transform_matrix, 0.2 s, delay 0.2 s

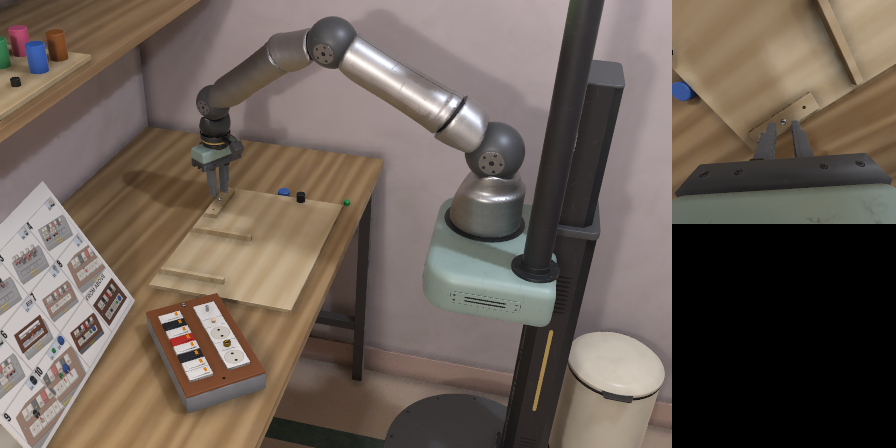R 670 -104 56, 0 0 -100, 51 86 0, 21. Base. Camera 23 1431 996, 19 -83 -53, -97 -24 2
matrix: -0.863 0.505 0.003 0.670 0.505 0.863 -0.001 -0.104 -0.003 0.001 -1.000 0.056; gripper: 0.021
base: 0.000 0.000 0.000

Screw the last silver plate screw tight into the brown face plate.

matrix: -0.863 0.505 -0.002 0.669 0.505 0.863 0.003 -0.104 0.003 0.001 -1.000 0.038
